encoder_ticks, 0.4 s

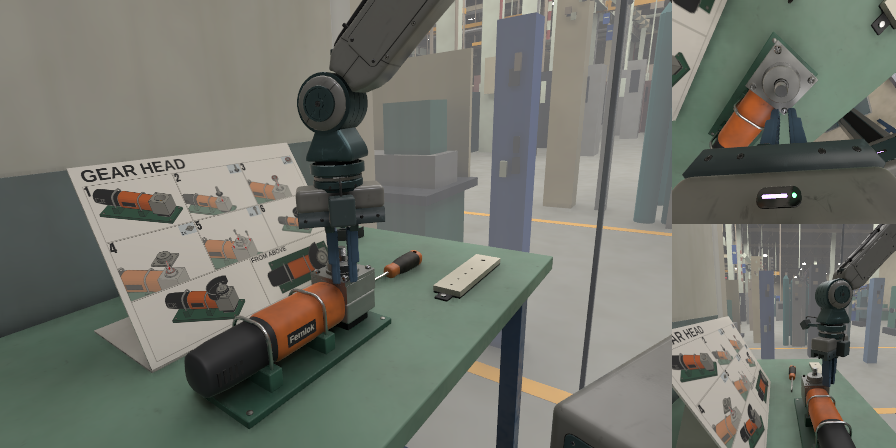R joints -36 25 -1 110 0 46 60, 444 266 105, 0 -1 -100, -42 -91 1, 12. Torso joints 519. Base. Camera -14 522 313, 85 -46 -25, -49 -87 -6
1638,2330,2033,3299,2047,2567,2732,12,519,0,0,2048

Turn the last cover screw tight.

1660,2332,2034,3293,2053,2569,2702,12,519,0,0,2054
